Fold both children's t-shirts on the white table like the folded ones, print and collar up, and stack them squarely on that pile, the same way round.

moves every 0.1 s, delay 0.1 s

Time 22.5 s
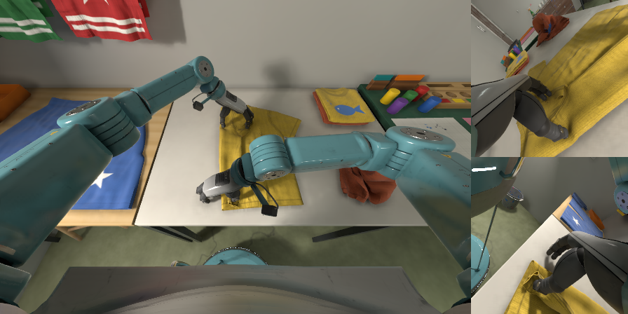C557 R487608287500600500400500500061t515509624i521585626m504585625e583563296 L497608359500600500400500500075t515498624i521408625m504408625e435553303 E500557

R501501501 L503501500
Rt500499500 L503501500
L503501500i501500500
R500500500 L504500500
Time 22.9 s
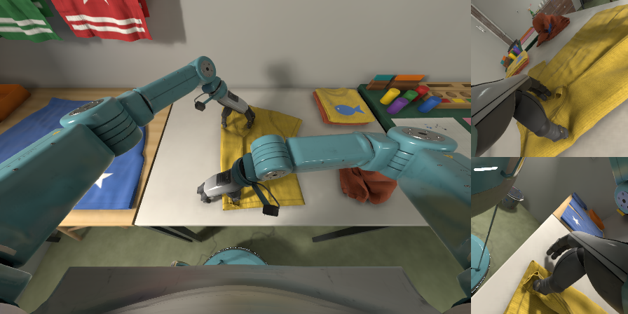C557 R488608288500600500400500500061t515509624i521585626m504585625e584563296 L499608359500600500400500500075t515498624i520407625m504409625e436553304 E500557

L504500500
hold
hold
L500501500m500499501
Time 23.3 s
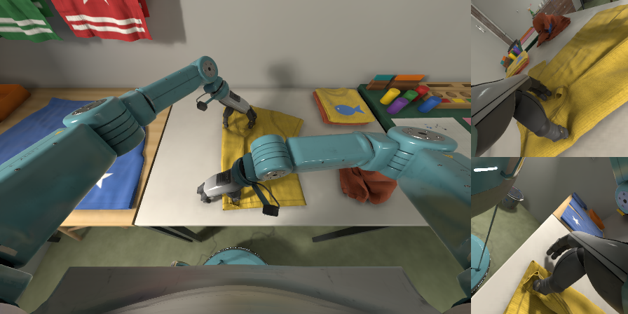C557 R488608288500600500400500500061t515509624i521585626m504585625e583563296 L500608359500600500400500500075t515498624i521408625m504408625e437553304 E500557

Li500500501
hold
Rt499499500 Li500501500
R500500500 L500500500m500499500
R500495500500499500500 L500496500
R499489500 L499491500500499500500
R498486500 L497488500
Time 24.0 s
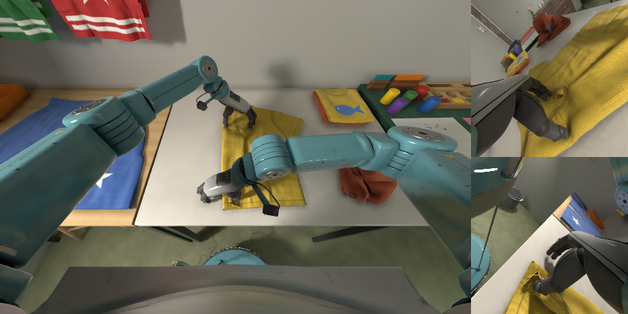C557 R488607287500600500400500500061t515508624i521585626m504585625e583562296 L500607359500600500400500500075t515498624i521409626m504408626e437553304 E500557

R495487499t501500500 L495488500
R490489500 L490489500
R486491501 L486491499m500501500
R484494500 L483494499
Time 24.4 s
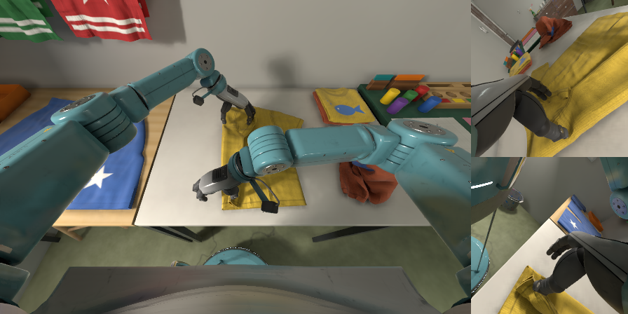C557 R485602287500600500400500499062t515508624i521585626m504585625e581560298 L498602359500600500400500499075t515498624i521409626m504408626e433551304 E500557

R484497500 L485497499
R490499500 L491499500
L497500500
hold
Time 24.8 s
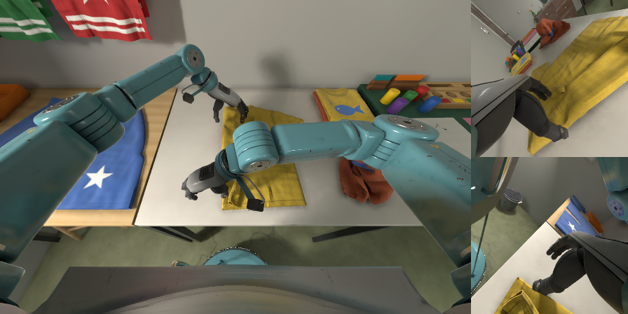C557 R479600287500600500400500499062t515508624i521585626m504585625e575559300 L492600359501600500400501499075t515498624i521409626m504408626e428551303 E500557

hold
R500504499 L499504499
R500508499 L498508498500500501500
R501510499 L497509498
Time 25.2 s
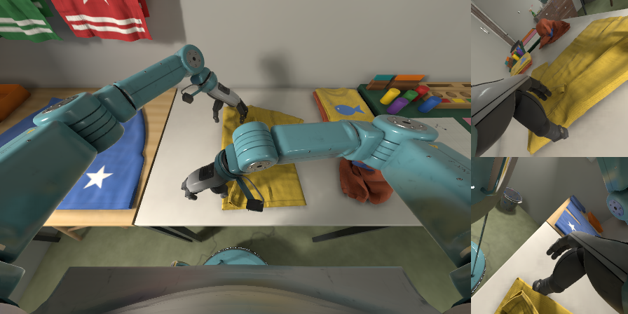C557 R479601287500600500400500499062t515508624i521585626m504585625e574560300 L492601359501600500400501499075t515498624i521409626m504408626e427551303 E500557

R501509499 L498509498
R501508499 L499508498
R502507500 L500507498
R505505500 L503504499
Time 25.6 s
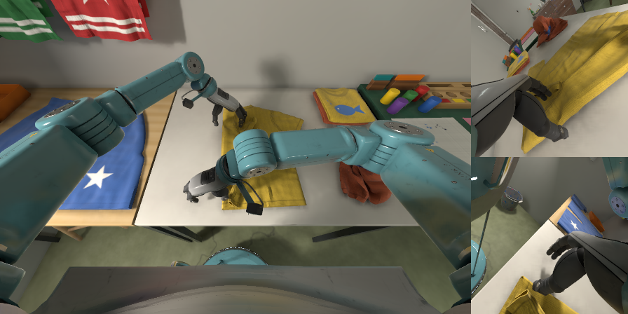C557 R480605287500600500400500499062t515508624i521585626m504585625e575562299 L491605358500600500400500499075t515498624i521409626m504408626e427553303 E500557

R508503500 L508503499
R511501500 L512502500
R512500500 L513501500
R513500500 L513500500500499500500
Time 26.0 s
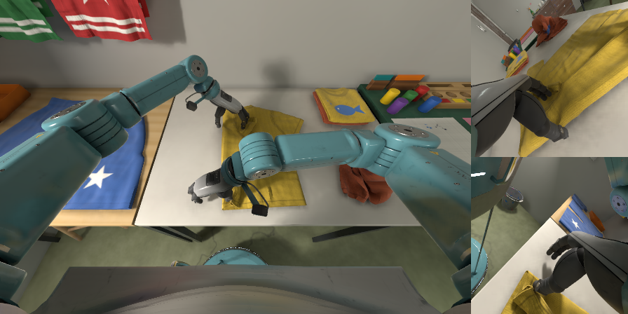C557 R483606287500600500400500499062t515508624i521585626m504585625e578563298 L494606357500600500400500499075t515498624i521409626m504408626e429554303 E500557

R513500500 L514500499500498500500
R513500500 L514500499500497500500
R513500500 L513500499
R513500500 L513500499500498500500e508496502
